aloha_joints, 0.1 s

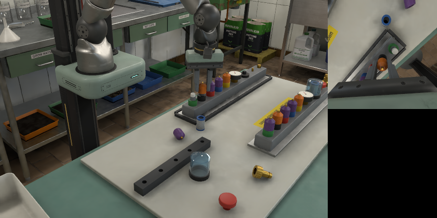R joints -17 27 -12 107 7 47 45, 525 64 102, 0 0 -100, -69 -72 0, 26. Torso joints 530. Camera 1079 -722 542, -59 65 -48, 74 68 0
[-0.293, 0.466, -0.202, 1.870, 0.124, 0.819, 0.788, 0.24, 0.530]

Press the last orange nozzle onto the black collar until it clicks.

[-0.289, 0.485, -0.198, 1.875, 0.129, 0.796, 0.784, 0.00, 0.530]
